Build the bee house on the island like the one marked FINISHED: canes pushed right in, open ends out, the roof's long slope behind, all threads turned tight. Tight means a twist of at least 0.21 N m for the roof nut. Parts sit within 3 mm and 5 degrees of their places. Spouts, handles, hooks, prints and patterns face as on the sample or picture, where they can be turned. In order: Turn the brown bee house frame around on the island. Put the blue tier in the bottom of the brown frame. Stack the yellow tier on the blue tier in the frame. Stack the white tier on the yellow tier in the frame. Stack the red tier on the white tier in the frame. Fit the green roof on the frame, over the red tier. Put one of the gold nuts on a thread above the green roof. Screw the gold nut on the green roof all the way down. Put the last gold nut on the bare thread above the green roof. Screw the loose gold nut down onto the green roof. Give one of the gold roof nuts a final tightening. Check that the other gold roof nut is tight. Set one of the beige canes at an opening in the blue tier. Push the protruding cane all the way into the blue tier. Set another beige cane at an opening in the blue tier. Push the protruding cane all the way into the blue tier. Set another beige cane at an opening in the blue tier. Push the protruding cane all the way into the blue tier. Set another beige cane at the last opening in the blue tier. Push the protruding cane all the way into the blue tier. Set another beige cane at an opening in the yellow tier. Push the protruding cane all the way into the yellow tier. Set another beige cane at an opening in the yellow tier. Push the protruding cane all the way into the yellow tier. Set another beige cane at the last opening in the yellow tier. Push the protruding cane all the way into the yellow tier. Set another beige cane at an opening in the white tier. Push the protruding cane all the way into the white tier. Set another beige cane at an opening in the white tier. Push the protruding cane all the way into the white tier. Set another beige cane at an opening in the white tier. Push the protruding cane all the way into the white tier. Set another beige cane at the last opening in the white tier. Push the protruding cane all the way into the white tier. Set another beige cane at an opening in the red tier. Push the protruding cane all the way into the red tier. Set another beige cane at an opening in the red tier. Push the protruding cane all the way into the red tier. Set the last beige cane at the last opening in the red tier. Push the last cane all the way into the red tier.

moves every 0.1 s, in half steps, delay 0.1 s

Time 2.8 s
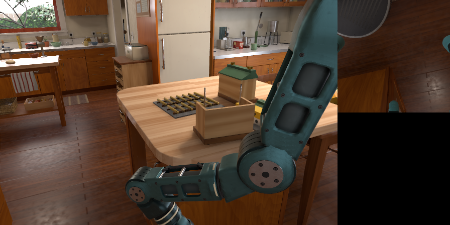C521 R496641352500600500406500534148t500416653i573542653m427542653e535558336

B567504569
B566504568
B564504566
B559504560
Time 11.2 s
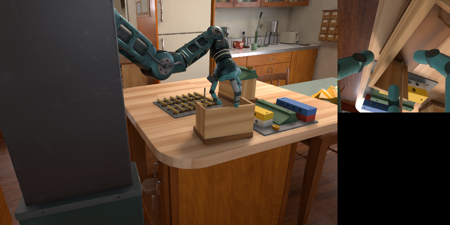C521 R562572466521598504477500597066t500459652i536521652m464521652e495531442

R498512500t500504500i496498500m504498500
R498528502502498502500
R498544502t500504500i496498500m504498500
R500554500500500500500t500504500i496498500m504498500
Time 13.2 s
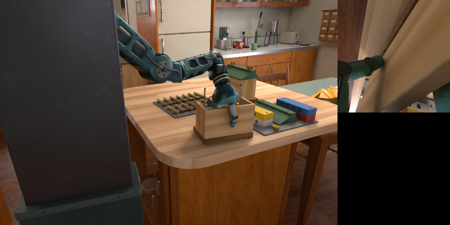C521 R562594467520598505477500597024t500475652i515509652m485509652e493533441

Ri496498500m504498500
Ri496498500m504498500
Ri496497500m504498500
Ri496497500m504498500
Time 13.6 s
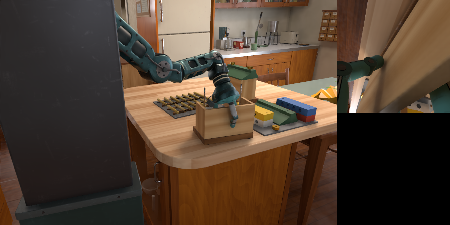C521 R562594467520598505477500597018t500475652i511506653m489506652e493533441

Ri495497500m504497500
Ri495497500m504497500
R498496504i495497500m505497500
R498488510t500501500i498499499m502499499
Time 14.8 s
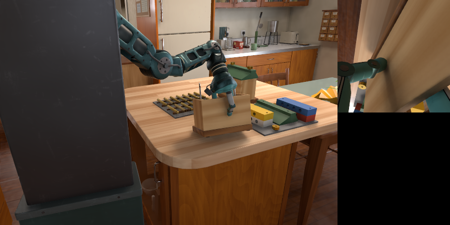C521 R560583473519598504477501597005t500481651i505503652m495503652e494531445

R498452496
hold
hold
Rt500521489i471483474
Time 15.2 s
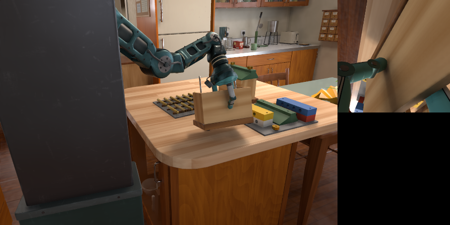C521 R560578472520598504477501597005t500480651i505503652m495503652e494530445

hold
R498480498
R496464496
R496454500502496500500
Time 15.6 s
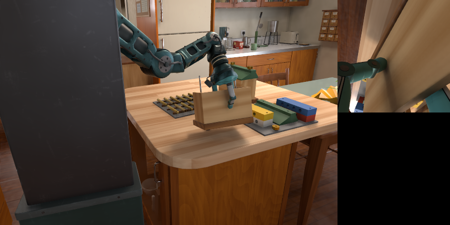C521 R560575472520598504477501597005t500480651i505503652m495503652e494530445

R492456504500490502500
R484462510498484504500
R476468514498476506500
R466474516496470508500
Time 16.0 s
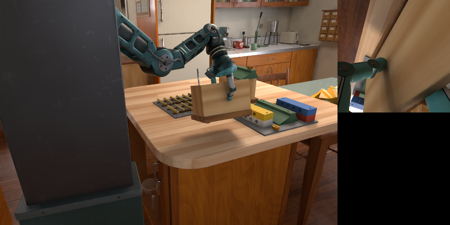C521 R558569475517598504465502594005t500480651i505503652m495503652e493530447

R460480518494466510500
R458486520496464512500
R460488520496464512500m529483474
R462488520496464510500
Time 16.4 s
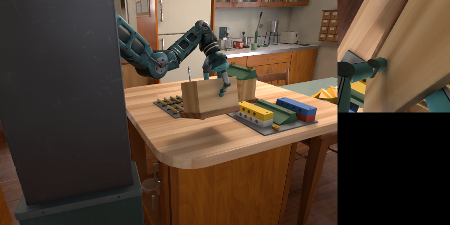C521 R549567479509600502442503581005t500480651i505503652m495503652e489532448

R462490520498464510500
R464490518498466510500
R468490516498468510500
R474490512500476508500
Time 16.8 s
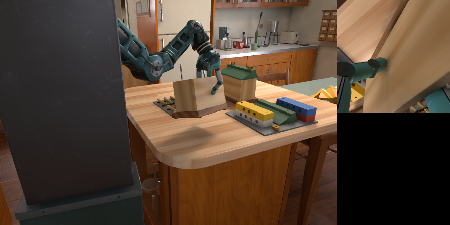C521 R542567483503600501423501563005t500480651i505503652m495503652e485535449

R482490508500484506500
R490490502502492504500
Ri471482473
Rm529482474
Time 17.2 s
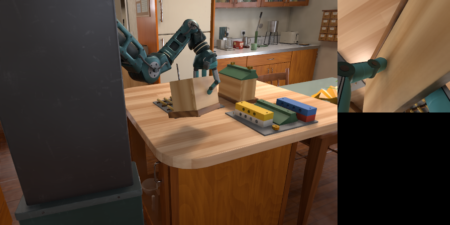C521 R539567485500600501418500557005t500480651i505503652m495503652e484535449

R498490498500500502500
R498490498
B500500504
Rm529482474 B499500513
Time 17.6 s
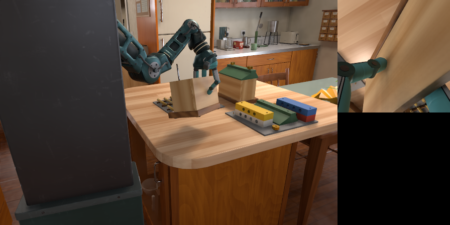C521 R539567485500600501418500557005t500480651i505503652m495503652e484535449

Ri471482473m529482474 B499500525
Ri471482473m529482474 B498500537
R494490500i471482473m529482474 B498500547
R494490500500500504500i471482473m529482474 B498500556
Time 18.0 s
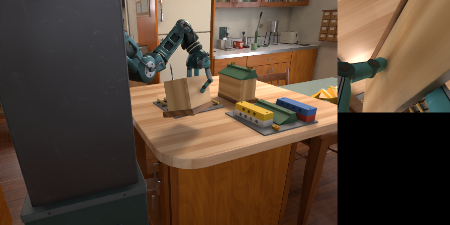C521 R529567493500600501412500548005t500480651i505503652m495503652e477535451

Ri471482473m529482474 B497500564
R496490498i471482473m529482474 B497500570
Ri471482473m529482474 B497500575
Rt500520489i471482473m529482474 B496500577
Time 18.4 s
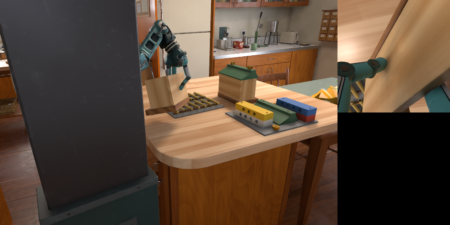C521 R505567506499600500404499529005t500480651i505503652m495503652e463535455

Ri471482473m529482474 B496500578
Ri471482473m529482474 B497500577
Ri471482473m529482474 B497500575
Ri471482473m529482474 B497500569
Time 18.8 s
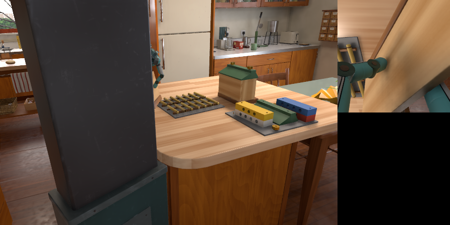C521 R475567514499600500400499506005t500480651i505503652m495503652e447535455

Ri471482473m529482474 B497500563
Ri471482473m529482474 B497500555
Ri471482473m529482474 B498500547
Rt500520490i471482473m529482474 B498500536
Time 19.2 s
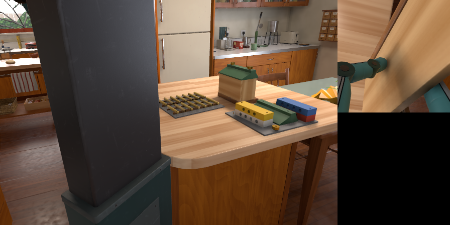C521 R453567515499600500401499489005t500480651i505503652m495503652e436535452

R502490498i471482473m529482474 B499500525
R504490498500500502500i471482473m529482474 B499500513
Ri471482473m529482474 B498500505
R504492498i471482473m529482474 B494500506
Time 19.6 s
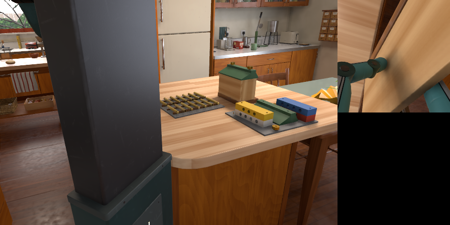C521 R447567515499600500401499484005t500480651i505503652m495503652e433535451

Rt500521489i471482472m529482473 B487500513
Ri471482473m529482474 B479500521
R502488492i471481472m529482473 B472499529
Ri471481472m529481473 B466499536
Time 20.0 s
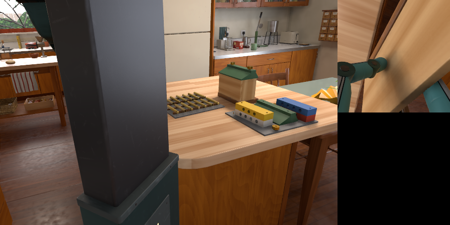C521 R447567511500600500402500478005t500480651i505503652m495503652e436535446

Ri471481472m529481473 B460498542
Ri470481472m529481473 B454498547
R500490498i471481472m529481473 B449497553
Ri471481472m529481473 B444497557
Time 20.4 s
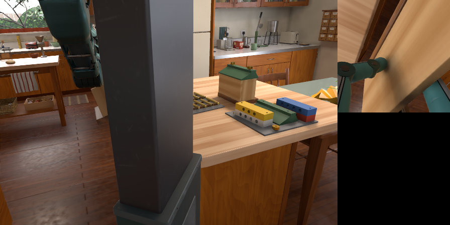C521 R445567500499600500407500464005t500480651i505503652m495503652e444535434

Ri471481472m529481473 B440497561
Ri471481472m529481473 B436496565
Ri471481472m529481473 B433496569
R508492486i471481472m529481473 B429495573
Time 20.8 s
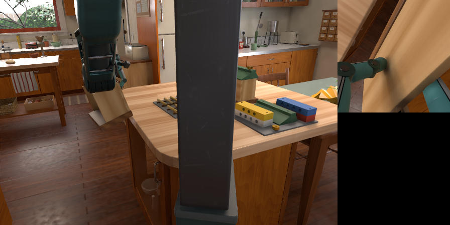C521 R445568486500600499416499447005t500480651i505503652m495503652e459536418

Ri470481472m529481473 B428495573
Ri471481472m529481473 B428495573
Ri470481472m529481473 B428495573
Ri471481472m529481473 B429495573
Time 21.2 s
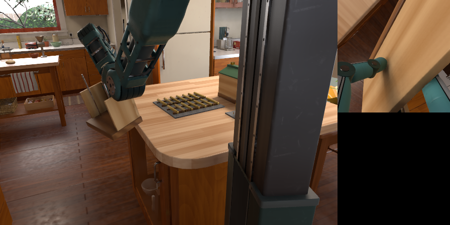C521 R455566468499600499430499429005t500480651i505503652m495503652e479538403

Ri471481472m529481473 B431495572
R494492490i471481472m529481473 B432495570
Ri471481472m529481473 B435495567
Ri471481472m529481473 B437496563
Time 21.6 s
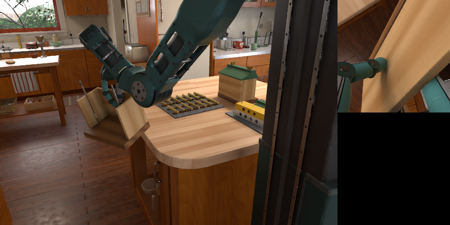C521 R460567451500600500447500415005t500480651i505503652m495503652e500538395

Ri471481472m529481473 B441496559
Ri471481472m529481473 B445497554
Ri471481472m529481473 B451497549
Ri471481472m529481473 B456497544
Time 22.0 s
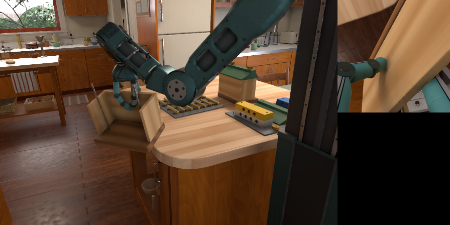C521 R471567443499600499462499407005t500480651i505503652m495503652e519538393

R498492486i471481472m529481473 B463498538
Ri471481472m529481473 B469498531
Ri471480472m529481473 B475499524
Ri471480472m529481473 B481499516
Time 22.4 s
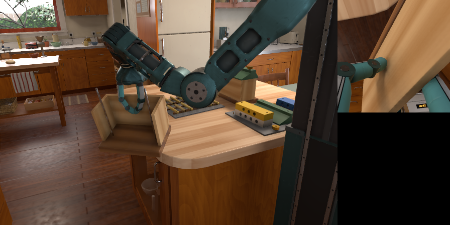C521 R477567436499600499472499404005t500480651i505503652m495503652e530538393

R502492500i471480472m529481473 B488499510
Ri471480472m529481473
Ri471480472m529481473 B494499501
Ri471480472m529481473 B485499501
